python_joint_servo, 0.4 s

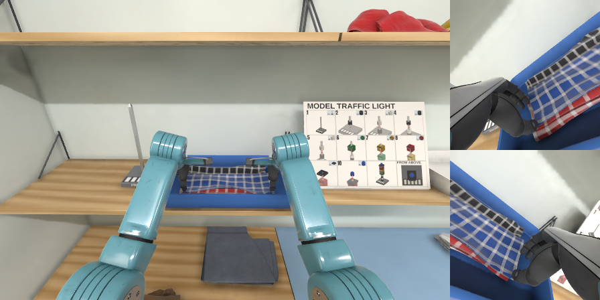R joints 56 -10 -5 73 164 85 -161, 652 -151 1208, 13 0 -99, 97 -22 13, 36, tips 15 22 124, 21 72 126, 4 72 125. L joints 57 -10 -8 70 164 85 -158, 654 132 1209, 13 0 -99, -97 -21 -13, 36, tips 15 -21 124, 21 -72 126, 4 -73 126. Torso joints 490. Base. Head 0 26. Camera 114 0 1580, 90 0 -43, 0 -100 0
right.servo_j([0.973, -0.174, -0.091, 1.266, 2.859, 1.481, -2.814])
right.gripper.move(0.036)
right.move_thumb(0.015, 0.022, 0.124)
right.move_index(0.021, 0.072, 0.126)
right.move_middle(0.004, 0.072, 0.125)
left.servo_j([0.991, -0.182, -0.144, 1.229, 2.865, 1.479, -2.758])
left.gripper.move(0.036)
left.move_thumb(0.015, -0.021, 0.124)
left.move_index(0.021, -0.072, 0.126)
left.move_middle(0.004, -0.073, 0.126)
torso.move(0.490)
base.move(0.000, 0.000, 0.000)
head.move(0.001, 0.449)

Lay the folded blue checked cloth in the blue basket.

right.servo_j([0.986, -0.161, -0.078, 1.269, 2.873, 1.509, -2.835])
right.gripper.move(0.039)
right.move_thumb(0.015, 0.019, 0.124)
right.move_index(0.021, 0.074, 0.126)
right.move_middle(0.004, 0.073, 0.125)
left.servo_j([1.002, -0.168, -0.130, 1.234, 2.879, 1.501, -2.780])
left.gripper.move(0.038)
left.move_thumb(0.015, -0.020, 0.124)
left.move_index(0.021, -0.073, 0.126)
